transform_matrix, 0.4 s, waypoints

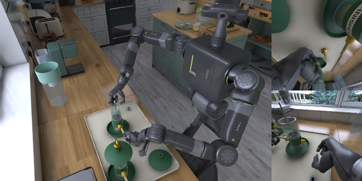R 457 -231 69, 8 57 -82, 99 -15 0, 7, tips 18 31 106, 18 63 108, 6 44 74, -10 41 66, -21 39 60. L 527 -14 66, 51 -85 -10, 17 -1 98, 1, tips 18 -34 107, 19 -55 108, 7 -44 64, -10 -42 57, -21 -41 52. Base. Camera 757 575 860, -36 -69 -62, -87 49 -3
right matrix: 0.123 0.989 0.084 0.457 0.809 -0.149 0.569 -0.231 0.575 -0.002 -0.818 0.069; gripper: 0.007; thumb: 0.018 0.031 0.106; index: 0.018 0.063 0.108; middle: 0.006 0.044 0.074; ring: -0.010 0.041 0.066; little: -0.021 0.039 0.060
left matrix: 0.840 0.174 0.513 0.527 0.523 -0.013 -0.852 -0.014 -0.141 0.985 -0.102 0.066; gripper: 0.001; thumb: 0.018 -0.034 0.107; index: 0.019 -0.055 0.108; middle: 0.007 -0.044 0.064; ring: -0.010 -0.042 0.057; little: -0.021 -0.041 0.052
base: 0.000 0.000 0.000

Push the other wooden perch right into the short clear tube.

right matrix: 0.123 0.989 0.085 0.457 0.808 -0.150 0.569 -0.232 0.576 -0.001 -0.818 0.053; gripper: 0.001; thumb: 0.018 0.035 0.106; index: 0.019 0.056 0.108; ring: -0.010 0.041 0.065; little: -0.021 0.040 0.060
left matrix: 0.834 0.173 0.525 0.527 0.535 -0.017 -0.845 -0.029 -0.137 0.985 -0.107 0.065; gripper: 0.000; thumb: 0.018 -0.036 0.106; index: 0.020 -0.050 0.105; little: -0.020 -0.040 0.053
